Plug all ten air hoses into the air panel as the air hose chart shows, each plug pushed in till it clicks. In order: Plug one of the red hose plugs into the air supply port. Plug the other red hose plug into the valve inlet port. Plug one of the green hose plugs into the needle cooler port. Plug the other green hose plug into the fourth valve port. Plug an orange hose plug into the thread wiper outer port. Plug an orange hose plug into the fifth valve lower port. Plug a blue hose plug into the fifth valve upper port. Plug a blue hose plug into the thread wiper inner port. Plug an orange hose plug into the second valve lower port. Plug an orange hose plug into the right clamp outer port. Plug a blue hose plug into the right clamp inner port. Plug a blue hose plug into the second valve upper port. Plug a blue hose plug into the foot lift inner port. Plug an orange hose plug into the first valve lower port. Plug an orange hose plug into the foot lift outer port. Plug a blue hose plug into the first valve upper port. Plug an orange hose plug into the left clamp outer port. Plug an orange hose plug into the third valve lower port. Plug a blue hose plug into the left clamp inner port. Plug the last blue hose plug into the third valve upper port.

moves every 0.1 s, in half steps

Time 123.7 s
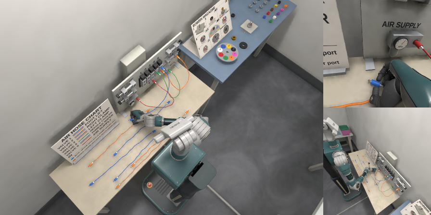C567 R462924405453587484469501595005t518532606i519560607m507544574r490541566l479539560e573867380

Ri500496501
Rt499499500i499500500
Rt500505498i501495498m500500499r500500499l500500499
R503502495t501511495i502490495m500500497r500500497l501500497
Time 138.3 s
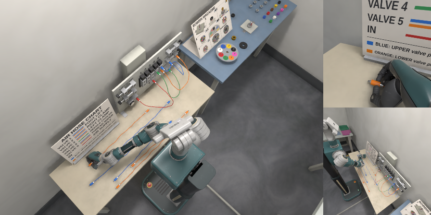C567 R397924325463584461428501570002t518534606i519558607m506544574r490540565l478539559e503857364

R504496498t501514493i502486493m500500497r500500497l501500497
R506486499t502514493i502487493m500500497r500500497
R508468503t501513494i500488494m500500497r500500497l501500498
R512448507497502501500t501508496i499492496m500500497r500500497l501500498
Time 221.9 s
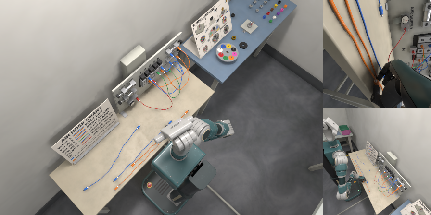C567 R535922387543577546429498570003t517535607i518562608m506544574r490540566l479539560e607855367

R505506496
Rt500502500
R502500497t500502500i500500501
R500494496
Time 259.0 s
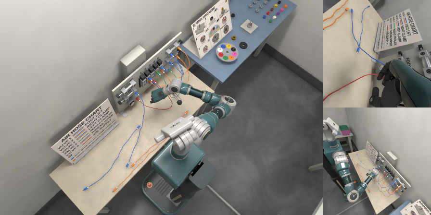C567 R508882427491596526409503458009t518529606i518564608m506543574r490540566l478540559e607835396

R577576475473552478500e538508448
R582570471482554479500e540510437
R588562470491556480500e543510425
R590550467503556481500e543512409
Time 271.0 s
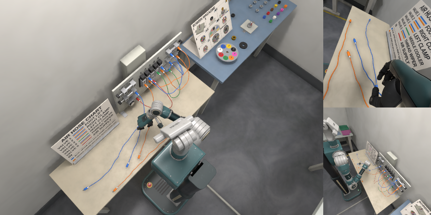C567 R487889377513599495405511470010t518529606i518565608m507544574r490540566l479539560e572872366

R453540380465548506500e502516388
R457548385465550506500e534500417
R464560392466550509500e552490436
R481576417468550510500e564482441
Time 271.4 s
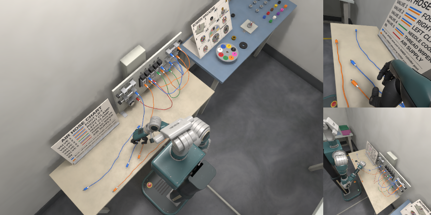C567 R478899353502595467400503503010t518529606i518565608m507544574r490540566l479539560e576874347

R498584444470546510500e567478455
R512574474479536508500e556478471
R515556495487524506500
R511530502493514503500
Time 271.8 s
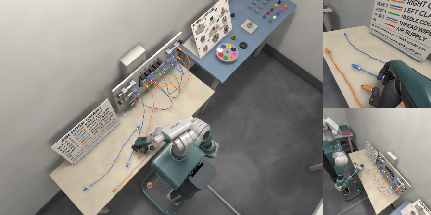C567 R478913345487588453404501528010t518529606i518565608m507544574r490540566l479539560e587870340

R503512502
hold
hold
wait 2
R498500499
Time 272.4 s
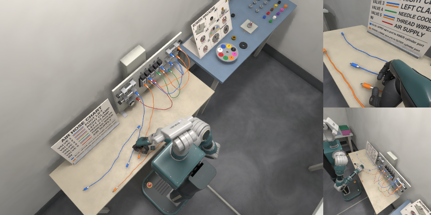C567 R479914345486587453405501530010t518529606i518565608m507544574r490540566l479539560e588869339

hold
hold
R498500499
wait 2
R496514488
R492528479
R492536471
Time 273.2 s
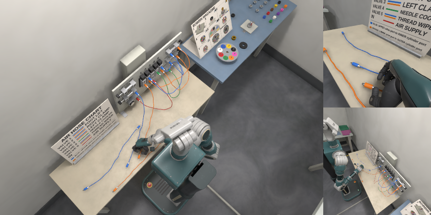C567 R478917343486587453405501530010t518529606i518565608m507544574r490540566l479539560e587870338

R491534473e497502501
R494532480e503502518
R498530492e503500521
R499520497e501500510
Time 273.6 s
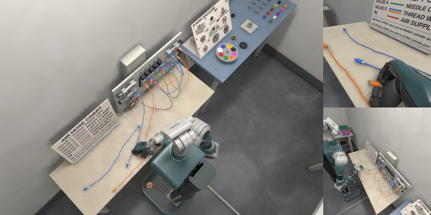C567 R477924339486587453405501530010t518529606i518565607m507544574r490540566l479539560e586870340

Re501500503
hold
Rt498500501
Rt499502501i500498501
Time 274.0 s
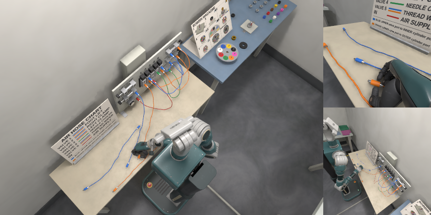C567 R477924339485587453405500530009t519530606i518564607m507544574r490540566l479539560e586870340

R499506497t499505501i500496501
R499506494
Rt499504500i500496500
Ri500495500
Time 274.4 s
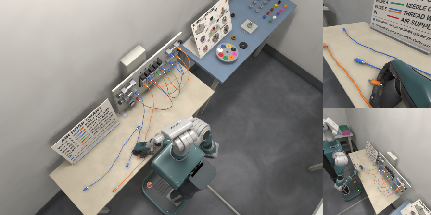C567 R477924339485587453405500530004t518534606i518560607m507544574r490540566l479539560e586870340

hold
Rt499500499i500498499
Rt500507497i501493497m500500498r500500498l500501498
R502504497t501512494i503488494m500500497r500500497l501500497
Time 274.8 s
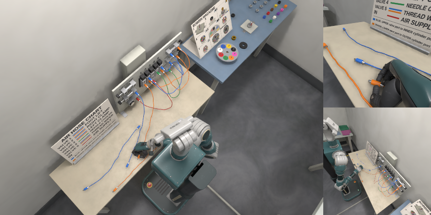C567 R477924339485587453405500530002t518534605i518558607m507544573r490540565l479539559e586870340

R501500498t501514493i503487493m500500497
R500494500i502487493m500500497r500500497l501500497
R503480502t501514492m500500497r500500497
R506462506498500499500t501512494i502488494m500500497l500500498
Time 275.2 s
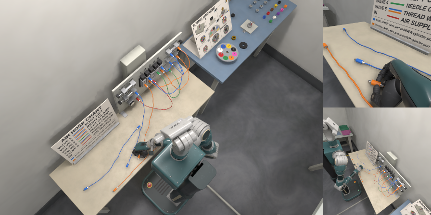C567 R477922339486587453405501530000t518535606i518557607m507544569r490540562l479539556e587870340

R521448516489500498500t501508496i502492496m500500497r500500497l500500498
R539440527479500496500t500506497i500494497m500500497l500500498
R567438544467500493500t502507496i496494496m500500497r500501497l500501498
R586438555455500488500t502508496i499492496m500500497l500501498
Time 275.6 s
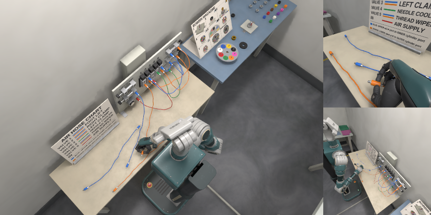C567 R485911344488581442405507530001t517535606i519557607m507544566r491540559l479540553e594867347

R598436562448500486500t502510494i501491495e566452582
R599432565447502483500t502512494i501490494m500501498r499501498l500501499e561446572
R593426566449506480500t502513493i502489494l500501499
R585420568454510476500t502514492i502487492r499501499
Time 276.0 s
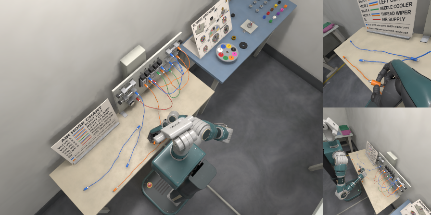C567 R505896357494556418408529526001t518535606i518557607m507545563r490542556l478541552e607856362

R572412569458514473500r500502499l500501499
R556402569462518471500i502487492
R534392569468524468500
R513388570475528465500
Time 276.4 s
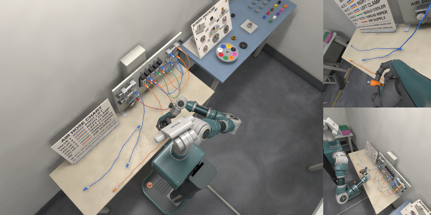C567 R517876371491535407420553528001t517535606i522556607m507545563r490543556l478542551e615844373

R487394570481534462500
R465406570486540463500
R442430570491546461500e475462584
R425456566497550463500t504513493i500489493
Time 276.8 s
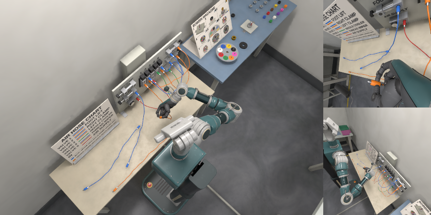C567 R510857386474530408446574540001t517535606i521556607m507545563r490543556l478542551e613835389

R415486560501552465500t504511494i499491494
R413506551504554467500t504512493i500489494e443488568
R414522543508556469500t502514493e431518549
R415530536510558473500t502514492i503488493e421540535
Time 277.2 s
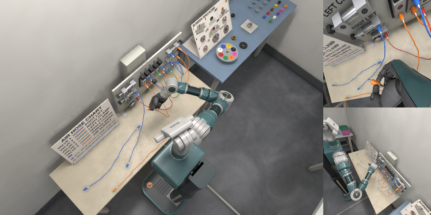C567 R492857398451541423482582555001t519535606i519557607m507545563r490543556l478542551e600832404

R422536533512558474500e414550524
R426538531513558475500
R432542528514558478500
R439546525516558479500
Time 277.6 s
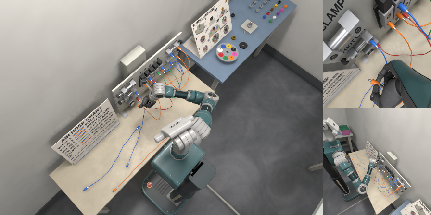C567 R476865406434556451520577561000t519535606i518557608m507545563r490543556l478542551e582843408

R449552525516556482500
R456552524515552484500
R463544524512542489500
R466530524510528492500
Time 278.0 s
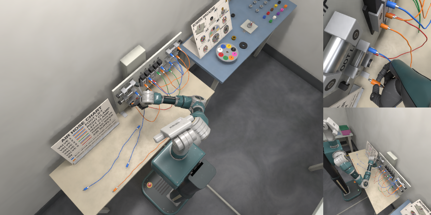C567 R466876413428567482549567556000t519535606i519557608m507545563r490543556l478542551e566851405

R476516520505514496500t500512494i502489494
R484504514t500510495i502490495
R494498506t500506497i501494497m500500499
hold
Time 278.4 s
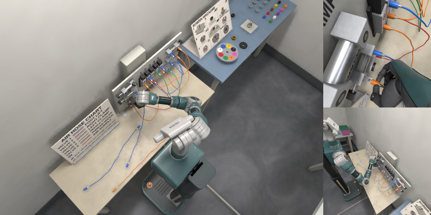C567 R462878416429569487553565554001t519535606i518557608m507545563r490543556l478542551e561852405

R499500497
hold
hold
R496498502498492499500
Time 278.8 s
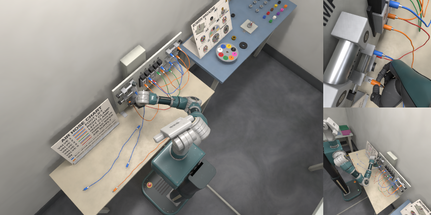C567 R462878416429569487553565555001t519535606i518557608m507545562r490543556l478542551e561853405

R493498507496486495500
R492498509
R491498506498496499500
R490498505500500500500
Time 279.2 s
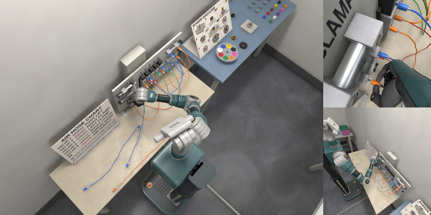C567 R461878418431570481551565556001t519535606i518557608m507545562r490543556l478542551e559851406

R490496505500504500500
R492498505
Rt501507497i502493496m500500501
Rt501509496i502491494
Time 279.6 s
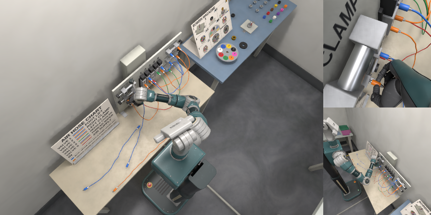C567 R460878419431570482552565555001t518535606i519557608m507545562r490543556l478542551e557851406

Rt502510496i502490494
Rt502511495i502488493
Rt503515492i503485491
R494498501500504500500t503517490i504484489
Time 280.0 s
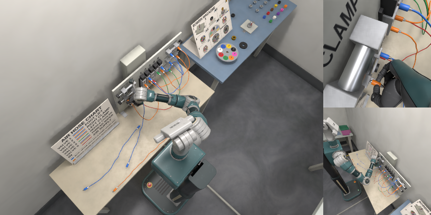C567 R459878419431570482552565555001t517535606i518557608m507545563r490543556l478542551e557851406

R493498503498508499500t503519489i504482488
R491496506499510497500t503519490
R489496510499510497500
R486496510498508499500
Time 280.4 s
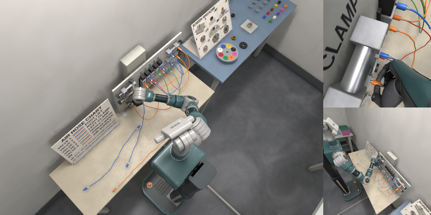C567 R459878419431571486556565552000t516536606i518557608m507545563r490543556l478542551e555852406

R486498510498506499500
R489498510
hold
R493498507500500500500
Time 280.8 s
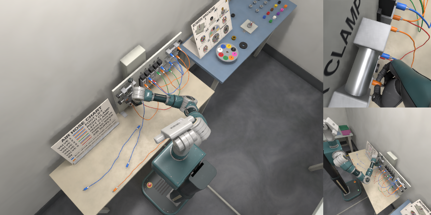C567 R458878420431572486558565550000t516536606i518557608m507545563r490543556l478542551e553852406

hold
Rt504514493i503486491
R496500502504494505500t501505498i501495498
R501500498509488508500t500499500i500501500
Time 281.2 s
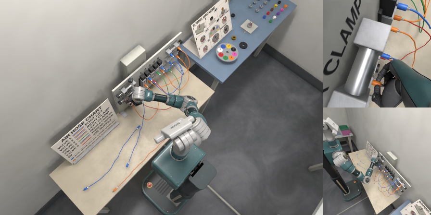C567 R458878420431571486555565552000t516536606i518557608m507545563r490543556l478542551e554852406

R501500498507488507500t500498500
R500502496t500498501i500502500
R504504490t500497501i500502500
R507506485503500499500t500494502i499506500m500499502r500499501l500499501
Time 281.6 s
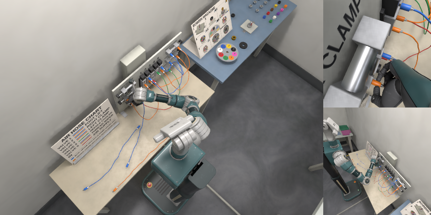C567 R458878420430569484552565556005t516533607i518560608m507545563r490543556l478542551e557852406

R506506487t501494501m500499506r500499502
Rt501496500m500498507r500498506l501498505
Rt502500499m500499507r500499504l501499504
Rm500500506r500498507l501499506
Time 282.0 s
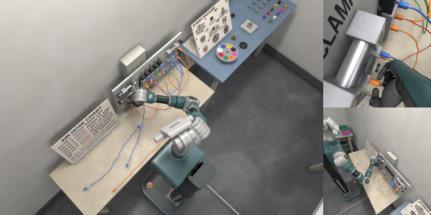C567 R459879419430570485552564556011t517528607i517565608m507543571r490541561l479540555e558852405

Rr500499505l500499504
Rt500501500l500499504
R502498497r500500502
hold
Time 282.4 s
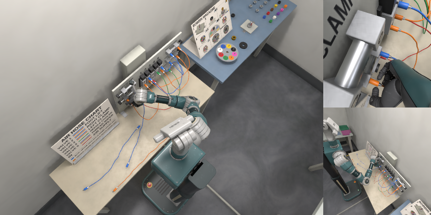C567 R459879419430570485552564557010t518529607i517565608m507543574r490540565l478539559e558852405

R500498496
R500498496
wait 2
R497496501
R496494502498502499500
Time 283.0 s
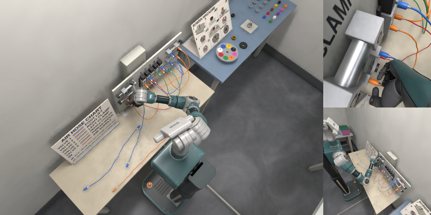C567 R459879419430570485552564556010t518529607i517565608m507543574r490540566l478539560e558852405

hold
hold
hold
Rt500503500i500497500
Rt500505500i501495500
